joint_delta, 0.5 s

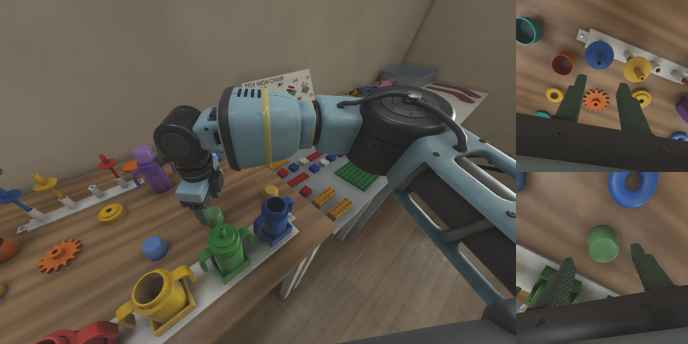R joints 129 -1 -97 82 100 -85 5, 474 77 929, 1 -2 -100, 97 -22 2, 68. L joints 135 65 -88 73 92 -108 -134, 526 528 1041, 0 0 -100, 62 -79 0, 38. Torso joints 377. Base. Head -7 43. Camera 207 -10 1284, 72 -9 -68, -12 -99 0

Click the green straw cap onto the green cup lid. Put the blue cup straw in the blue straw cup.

R501500501499500500505500 L484497499468484521493500 B500500500 E500500
